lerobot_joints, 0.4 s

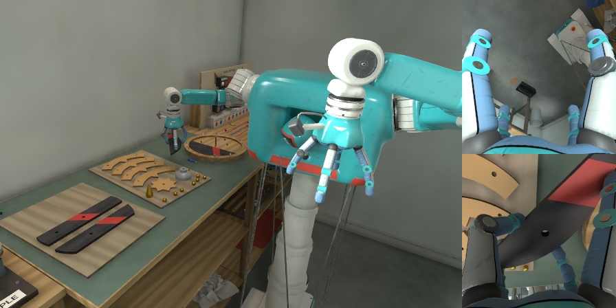R joints -61 34 58 117 -113 97 12, -45 -627 971, -6 0 -100, -65 76 4, 51, tips 0 -31 123, 87 0 116, 0 34 123, -86 0 116. L joints 100 42 -68 81 -76 102 -27, 484 124 1242, 0 0 -100, 0 -100 0, 126, tips 0 73 123, 73 0 123, 0 -73 123, -73 0 123. Torso joints 560. Base. Camera 1025 177 1504, -83 -40 -40, -46 89 7
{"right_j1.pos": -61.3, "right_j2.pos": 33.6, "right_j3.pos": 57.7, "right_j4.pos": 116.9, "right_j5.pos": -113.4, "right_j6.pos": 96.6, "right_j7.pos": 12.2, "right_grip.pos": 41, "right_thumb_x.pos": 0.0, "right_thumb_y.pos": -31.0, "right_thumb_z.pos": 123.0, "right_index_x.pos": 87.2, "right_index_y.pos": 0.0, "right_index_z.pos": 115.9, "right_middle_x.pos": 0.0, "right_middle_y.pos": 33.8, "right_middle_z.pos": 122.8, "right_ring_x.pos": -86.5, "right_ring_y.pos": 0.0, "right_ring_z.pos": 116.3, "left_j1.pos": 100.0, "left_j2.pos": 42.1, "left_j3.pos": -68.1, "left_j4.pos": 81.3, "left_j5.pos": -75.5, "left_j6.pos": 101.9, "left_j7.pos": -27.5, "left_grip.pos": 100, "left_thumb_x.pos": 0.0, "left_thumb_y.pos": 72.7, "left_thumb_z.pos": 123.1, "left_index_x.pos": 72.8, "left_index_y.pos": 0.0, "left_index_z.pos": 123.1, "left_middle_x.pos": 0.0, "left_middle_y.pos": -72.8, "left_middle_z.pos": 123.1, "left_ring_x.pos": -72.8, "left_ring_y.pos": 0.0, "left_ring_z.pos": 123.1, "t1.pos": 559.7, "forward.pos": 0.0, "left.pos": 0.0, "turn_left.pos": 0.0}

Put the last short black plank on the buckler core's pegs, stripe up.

{"right_j1.pos": -64.1, "right_j2.pos": 16.9, "right_j3.pos": 68.3, "right_j4.pos": 114.3, "right_j5.pos": -118.0, "right_j6.pos": 99.6, "right_j7.pos": -24.9, "right_grip.pos": 29, "right_thumb_x.pos": 0.0, "right_thumb_y.pos": -17.0, "right_thumb_z.pos": 118.3, "right_index_x.pos": 81.9, "right_index_y.pos": 0.0, "right_index_z.pos": 119.3, "right_middle_x.pos": 0.0, "right_middle_y.pos": 13.6, "right_middle_z.pos": 116.3, "right_ring_x.pos": -80.8, "right_ring_y.pos": 0.0, "right_ring_z.pos": 120.0, "left_j1.pos": 100.0, "left_j2.pos": 42.1, "left_j3.pos": -68.1, "left_j4.pos": 81.4, "left_j5.pos": -75.6, "left_j6.pos": 101.8, "left_j7.pos": -27.4, "left_grip.pos": 100, "left_thumb_x.pos": 0.0, "left_thumb_y.pos": 72.7, "left_thumb_z.pos": 123.1, "left_index_x.pos": 72.8, "left_index_y.pos": 0.0, "left_index_z.pos": 123.1, "left_middle_x.pos": 0.0, "left_middle_y.pos": -72.8, "left_middle_z.pos": 123.1, "left_ring_x.pos": -72.8, "left_ring_y.pos": 0.0, "left_ring_z.pos": 123.1, "t1.pos": 559.9, "forward.pos": 0.0, "left.pos": 0.0, "turn_left.pos": 0.0}
